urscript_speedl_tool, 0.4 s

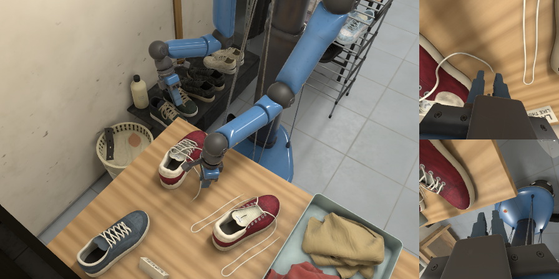R -113 1118 1006, 30 88 -37, -49 47 73, 13. L 2 1146 647, -15 99 -4, 19 -1 -98, 20. Base. Camera 2039, 1 81 59, 100 -2 0

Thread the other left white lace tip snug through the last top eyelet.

speedl(in_tool([0.000, 0.000, 0.000, 0.00, 0.00, 0.00]), a=5) # right
rq_move(219) # right
speedl(in_tool([-0.038, 0.005, 0.108, -0.06, -0.01, -0.56]), a=5) # left
rq_move(201) # left
set_base([0.000, 0.000, 0.000])
